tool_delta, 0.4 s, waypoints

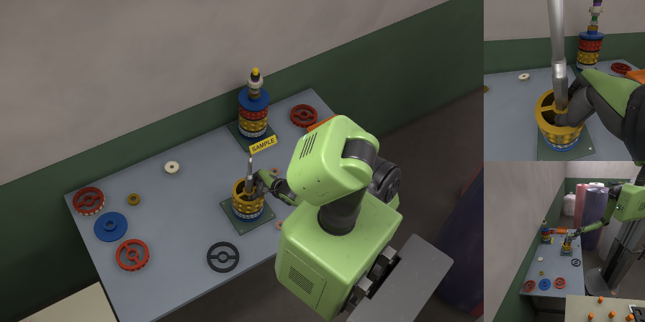R 54 1454 919, -55 84 -1, -4 -1 100, 21, tips 15 22 124, 14 71 125, 7 45 63, -11 43 56. Base. Camera 1590, 1 81 58, 100 -2 0

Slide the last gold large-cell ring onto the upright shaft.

R499500500500500500508t500495500i500505500m500499505r500498505 B500500500
